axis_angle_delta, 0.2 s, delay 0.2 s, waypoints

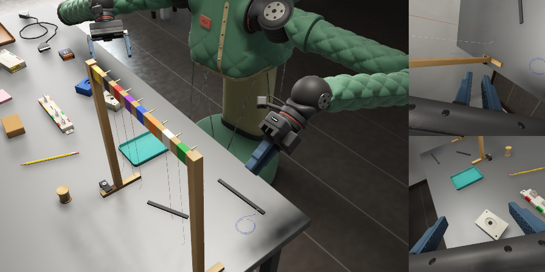R 586 -102 956, 45 68 -58, 85 -53 4, 110. L 761 608 1012, 81 -14 -57, -54 16 -82, 18. Camera 1305 927 1658, -57 -48 -66, -64 77 -1

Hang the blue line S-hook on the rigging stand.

right position: -0.1 -0.1 0.0; rotation: 0.58 -0.79 -0.17 0.1
left position: -2.1 -0.1 -3.5; rotation: 0.82 0.15 -0.55 17.7
